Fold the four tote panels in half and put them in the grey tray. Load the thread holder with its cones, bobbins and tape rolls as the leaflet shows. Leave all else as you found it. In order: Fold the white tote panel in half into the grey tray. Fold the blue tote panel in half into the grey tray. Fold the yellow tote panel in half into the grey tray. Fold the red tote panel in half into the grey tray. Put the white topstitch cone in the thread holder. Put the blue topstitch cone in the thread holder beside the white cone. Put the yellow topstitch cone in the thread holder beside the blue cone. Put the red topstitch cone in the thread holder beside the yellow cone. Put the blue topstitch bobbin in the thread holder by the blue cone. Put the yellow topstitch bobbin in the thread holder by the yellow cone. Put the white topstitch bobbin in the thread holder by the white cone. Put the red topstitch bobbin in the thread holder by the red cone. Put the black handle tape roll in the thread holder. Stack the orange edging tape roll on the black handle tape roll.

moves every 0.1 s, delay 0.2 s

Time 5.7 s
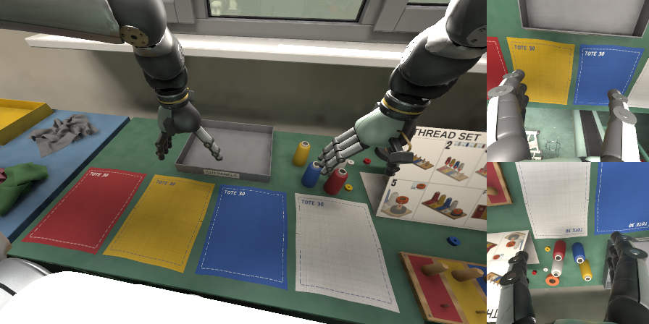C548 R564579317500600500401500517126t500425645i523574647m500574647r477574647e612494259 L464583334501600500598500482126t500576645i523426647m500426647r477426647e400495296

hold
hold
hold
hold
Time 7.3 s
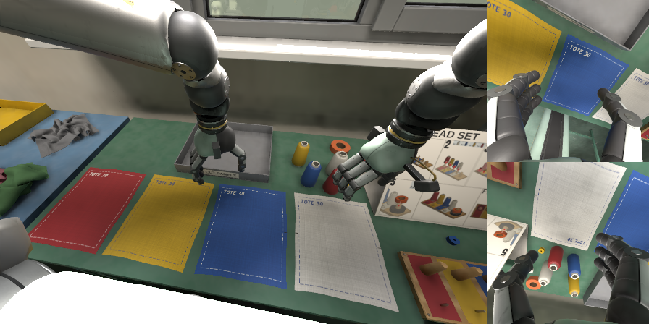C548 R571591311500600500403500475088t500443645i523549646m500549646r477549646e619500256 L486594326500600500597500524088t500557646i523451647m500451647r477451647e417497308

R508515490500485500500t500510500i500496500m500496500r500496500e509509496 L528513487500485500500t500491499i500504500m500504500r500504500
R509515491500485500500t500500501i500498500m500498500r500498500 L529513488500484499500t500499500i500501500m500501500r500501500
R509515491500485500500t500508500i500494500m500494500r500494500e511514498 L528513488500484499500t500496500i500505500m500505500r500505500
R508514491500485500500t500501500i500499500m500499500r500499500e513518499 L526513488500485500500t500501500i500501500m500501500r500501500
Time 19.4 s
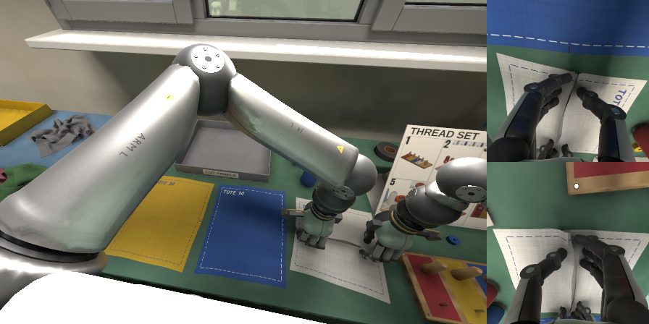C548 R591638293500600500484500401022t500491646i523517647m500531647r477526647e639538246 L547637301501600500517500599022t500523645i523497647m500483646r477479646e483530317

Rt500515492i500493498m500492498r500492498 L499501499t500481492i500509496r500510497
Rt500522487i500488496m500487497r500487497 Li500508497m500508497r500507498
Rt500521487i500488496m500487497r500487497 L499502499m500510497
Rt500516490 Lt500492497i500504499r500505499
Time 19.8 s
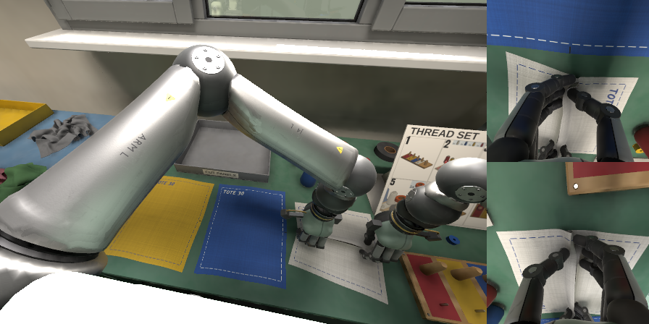C548 R591638293500600500484500401013t500498643i523514645m500528646r477523646e639538246 L547637301500600500517500599000t500505639i523505642m500487645r477489643e483530317

Rt500509495m500492499r500493498 Lm500512497
Ri500497499
R500501499i500498500m500491498r500494498 L498502500t500491496i500502500m500513496r500505498
Rt500507496i500498500m500490498
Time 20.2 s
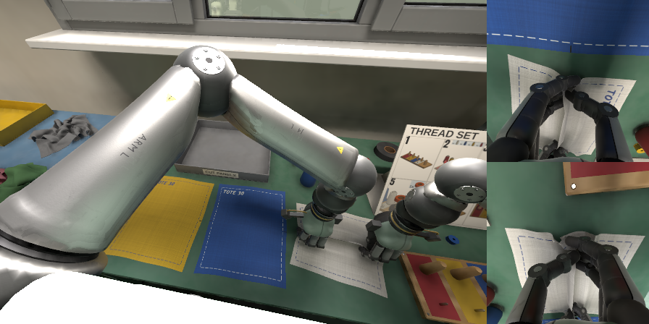C548 R591638293500600499484499401000t500509637i523504642m500524645r477516644e639538247 L547637301500600500517500598000t500505639i523510641m500487646r477491644e483531318

Rt500508496i500498500 Lr500505498
R500502500 Lt500490496
Rr500493498 L498502500
Rt500508495i500497499m500489497 Lr500506498
R500501499m500488497 Lt500490495m500514495
hold
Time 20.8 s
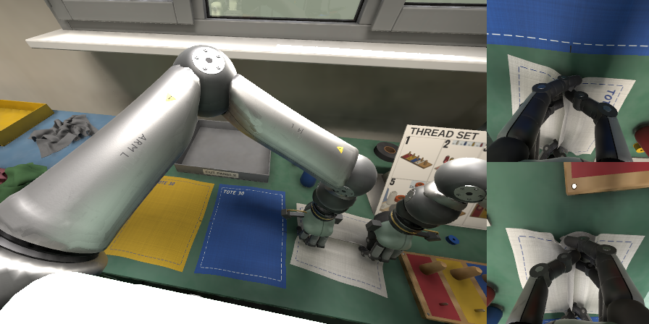C548 R591638293500600499484499401000t500510638i523503643m500524646r477516645e639538247 L547637301500600500517500598000t500504640i523511641m500486646r477491644e483531318

Rr500492498 Lm500515495
R499502499
L498502500r500506498
hold
R500501499
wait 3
L497501500
R500502500
L498502500
Lt500489495
R500501499
Lr500506498
hold
hold
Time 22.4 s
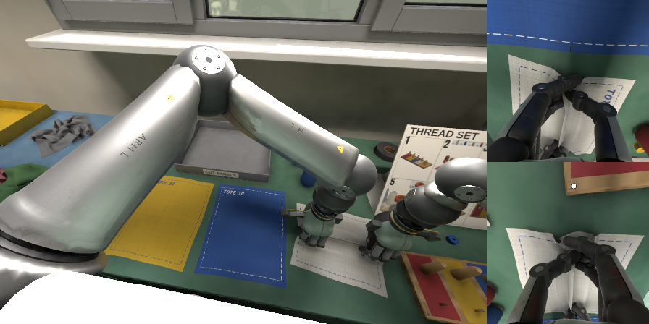C548 R591638293500600499484499401000t500510638i523502642m500524646r477515645e639538247 L547637301501600500517500598000t500504640i523511641m500486647r477491645e483530318

Lt500489494m500516494r500507497
R500502499
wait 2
R500498500 L498499501
R500494499 L498495500
R499490499i500498500 L498490500
R499485499m500487497 L498485500m500516494
R499481499 L498482500
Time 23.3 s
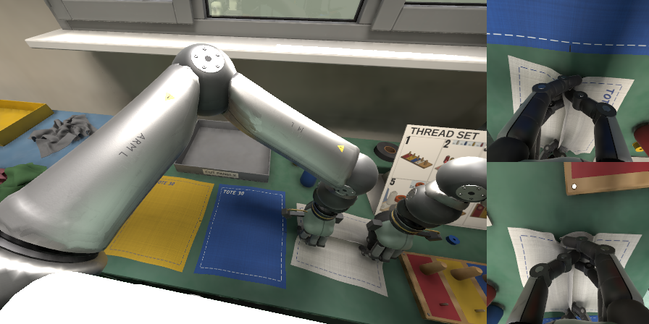C548 R590636292500600499483499401000t500510638i523501642m500524646r477514645e639537246 L547636301500600500517500598000t500504640i523511641m500486647r477492645e482529317

R499480499 L498482499
R500480500500501500500t500509494 L498481500501499501500
R500481500r500493498 L498481500
R499482499 L499482500
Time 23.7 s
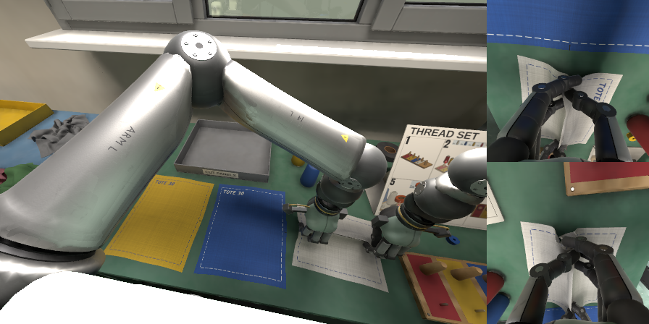C548 R590629292500600500483500401000t500510639i523500642m500524647r477514645e639535244 L547628301500600500517500599000t500504640i523511641m500486647r477492644e481524317

R498482499 L498483500
R497482500m500487496e498491500 L497483500
R496482501e497488501 L496483501
R494482501 L493483501
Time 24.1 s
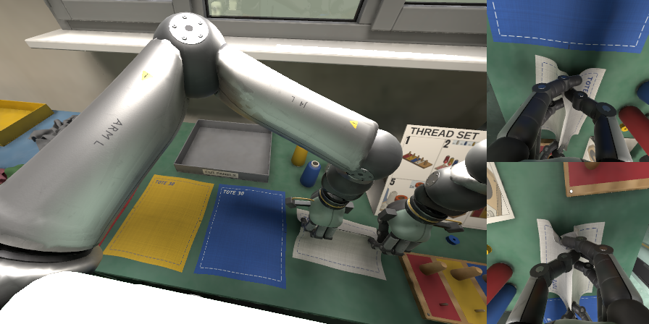C548 R590621293500600500483500402000t500510639i523500642m500524647r477513645e639532242 L546621301500600501517500599000t500504640i523511641m500486647r477492644e479520316

R492483502 L492483501
R491483502 L491483502
R490484502 L489484503
R489484503e493484507 L488484503
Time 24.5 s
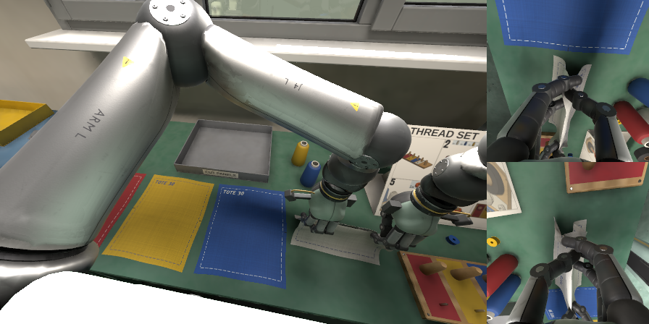C548 R587614294500600500483500402000t500510638i523500642m500524647r477512645e637528244 L544613302500600501516499599000t500504640i523511641m500486647r477492644e475516316

R488484503e491479507 L487484504
R486484504e491480507 L485485503
R486485504 L485485503
R486486503 L486486504
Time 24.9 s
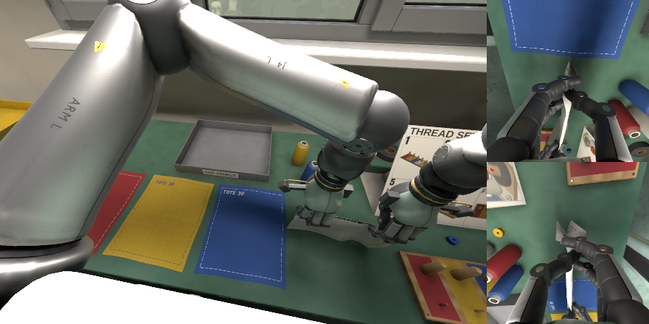C548 R583607295500600500483500402000t500510639i523500642m500524647r477513645e634520247 L539607304500600501517500599000t500504640i523511641m500486647r477492644e469512316

R487488503 L487489504
R490491502 L488491503e489492499
R493493501 L491493501
R496496500 L495496500
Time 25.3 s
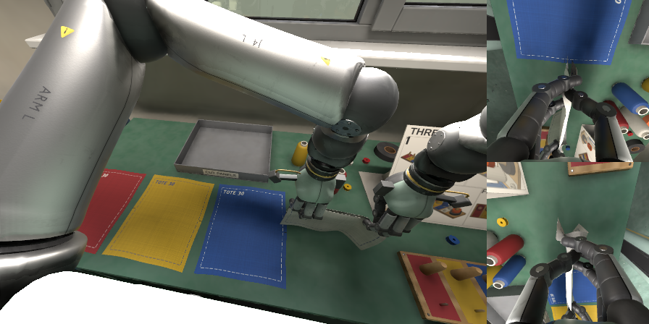C548 R577602297500600499483499402000t500510639i523500642m500524647r477513645e631515250 L534601305500600500516500599000t500504640i523511641m500486647r477492644e463508317

hold
hold
hold
R494497501501500499500 L493498501
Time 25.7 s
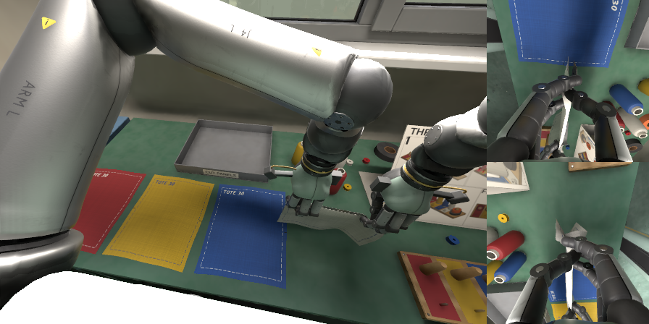C548 R576601298500600500483500401000t500510639i523500642m500524647r477513645e630514251 L533600306500600501517500599000t500504640i523511641m500486647r477492644e462507316

R487495502 L486496503501500500500e488491498
R479494505502500500500 L479494505e482485495
R474493507502500500500 L475493506502500499500e477487497
R470492509502500499500 L471492509502500499500
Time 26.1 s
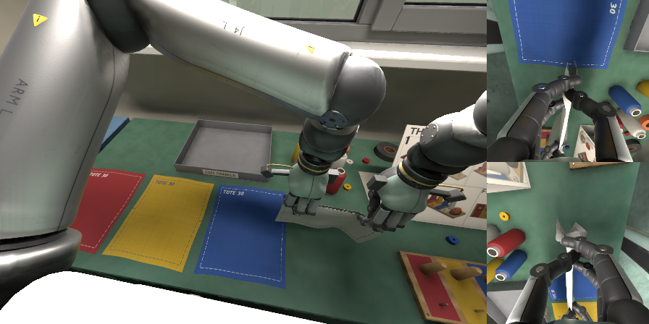C548 R572599299500600501483501402000t500510639i523500642m500524647r477513645e627511254 L529599307500600501517499599000t500504640i523511641m500486647r477492644e457504315

R467491511503500499500 L468491511502500499500
R467492512503500500500 L468491512502500500500
R467492513503500500500e476487521 L469492512503500500500
R468493513503500500500e474487521 L470493512
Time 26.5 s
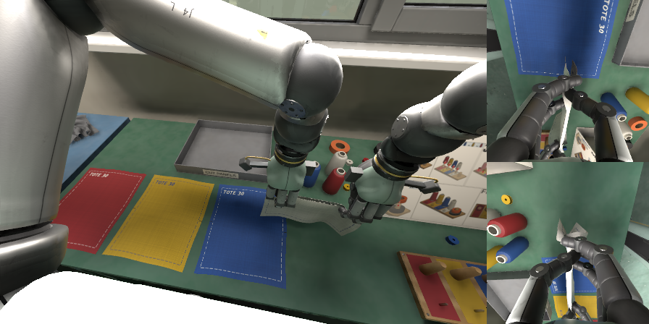C548 R560596303502600505483505402000t500510638i523500642m500524647r477512645e619505264 L517596311501600504517496598000t500504640i523511641m500486647r477492644e444501315

R468494514503500500500e473489521 L469494513503500500500
R468495515503500500500i500499500e473491521 L469496514503500499500
R467496516504500500500 L469497515503500499500
R467497517504500500500 L468496517504500500500
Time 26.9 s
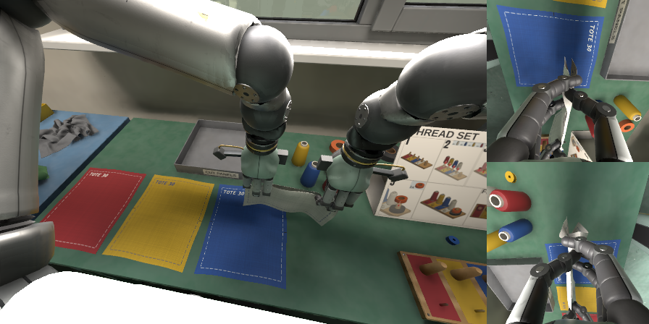C548 R546594310502600508483509402000t500511638i523500642m500524647r477511645e607499273 L504593318501600509517491598000t500504640i523511641m500486647r477493644e430500314

R467498517504500500500t500505497 L468496518504500500500e470501492
R468497519505500499500 L468497518504500500500e469502491
R468497520505499499500 L468497519504500500500e468509495
R469497521504500500500 L468497521504500499500
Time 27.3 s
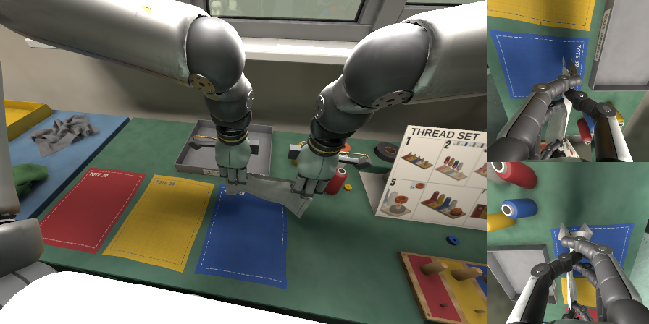C548 R532592318503599514483514403000t500512637i523499642m500525647r477510644e593497281 L490592326503599513517486598000t500504640i523511641m500486647r477493644e416501311

R470498522504500500500 L470498522504500499500
R473498523505500500500 L473498522504500500500
R476498523505500500500e471499510 L476498523504500500500
R479499524504500500500 L479498523504500500500
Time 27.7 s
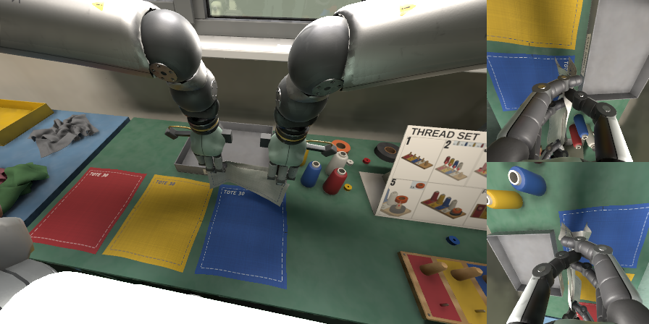C548 R519591328504598520483520403000t500511638i523499642m500525647r477510644e580496287 L477591336504598519517480597000t500504640i523511641m500486647r477493644e403506308

R482499524504500499500m500485495 L482498523505500500500
R485500525505500499500 L485499525505500500500
R488499527506500500500 L487500526505499499500
R489500529506499500500 L489500528506499499500
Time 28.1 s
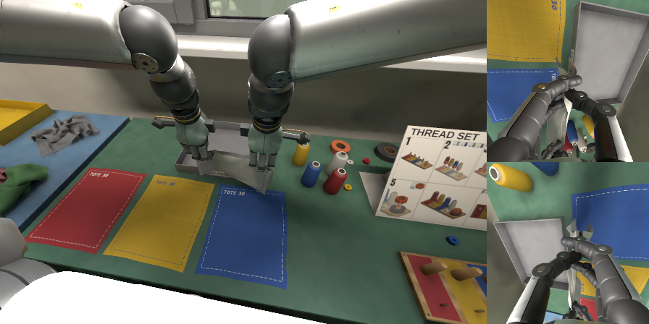C548 R510591339505597525483526405000t500512638i523499642m500525647r477510644e569497291 L468591347505597525517475595000t500504640i523511641m500486647r477493644e396509306

R490500532506500499500 L490499531506500499500e496505500
R491500534506500499500 L490500533506500500500
R492501535506500499500 L491500534506500499500
R494501536506500499500 L494500535506500499500
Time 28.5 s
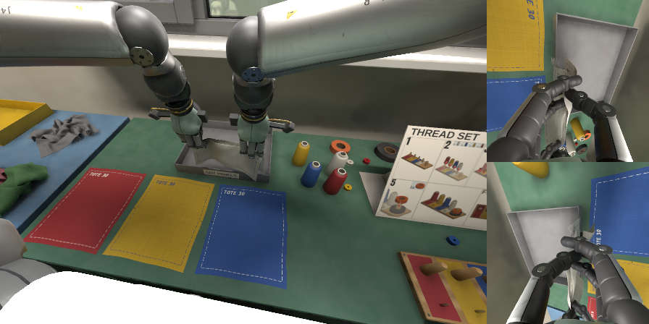C548 R505591353506594533484533407000t500511638i523499642m500525647r477510644e561499294 L463591361506594532516467593000t500504640i523511641m500486647r477493644e394512306

R496501536506500499500e482509506 L496501536506500499500
R499501536507500500500e484510506 L498501535506500499500
R501501535507500499500e486512506 L500500533506500499500
R503501534506500499500e487513507 L502500533506500500500
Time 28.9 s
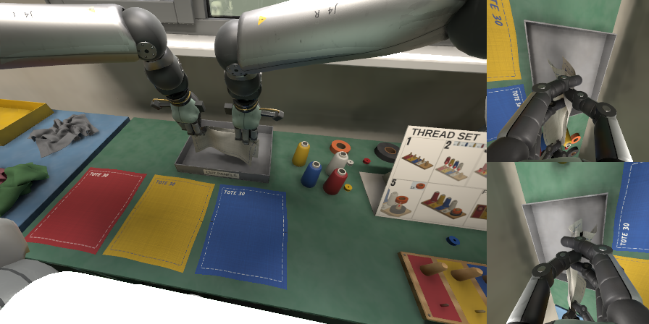C548 R502592369508591540484541410000t500512638i523499642m500525647r477510644e553503297 L460592377507591540515460590000t500504640i523511641m500486647r477493644e395515309

R505501533505500499500t500506495 L504502532506500500500
R507503533505499500500 L506503532505500499500
R508505533504499500500 L507504531504500499500
R508506533504500499500e491526512 L507505531504500499500e518505512
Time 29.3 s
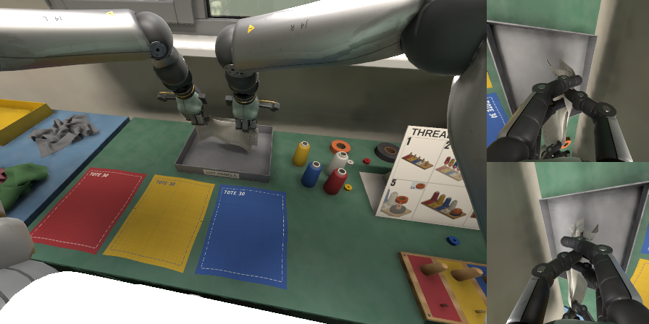C548 R503593384509588547485548414000t500512638i523499642m500524647r477510644e548509300 L461593392508588547515452587000t500504640i523511641m500486647r477493644e400517313

R507507533504500499500e491532513 L506507532504500499500
R507509532504500500500e489532512 L506508532504500499500
R507510531505500499500e485530509 L507509531504500500500
R507509529505500499500e483531508 L506509528504500500500
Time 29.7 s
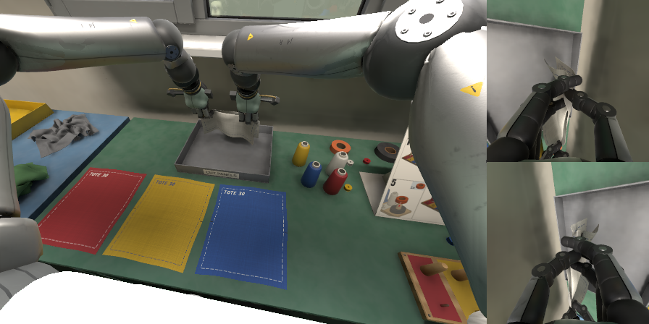C548 R505596399509585551485552416000t500511638i523499642m500524647r477510644e544520304 L463596407509586551515448584000t500504640i523511641m500486647r477493644e408520318

R506508526e482533505 L505508524504500499500
R506506520503500500500e481532505 L504506519503500499500
R504504514 L503504513
R503502506 L502501506
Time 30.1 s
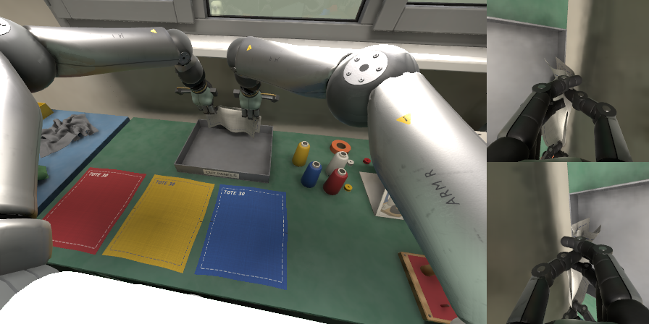C548 R507600412510583555486556418000t500512638i523499642m500524647r477510644e537532307 L466600419510583555514444582000t500504640i523511641m500486647r477493644e414524322

L501499500501500500500
hold
hold
L501499499
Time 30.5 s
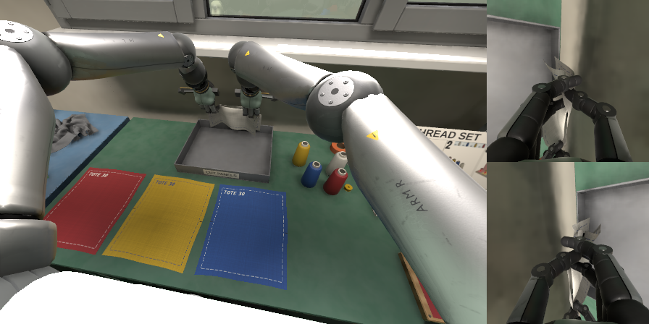C548 R508601415510582556486557419000t500511638i523499642m500524647r477510644e535535307 L466601422510582556514443581000t500504640i523511641m500486647r477493644e415525323

hold
R503500497
R504499496
R504499495
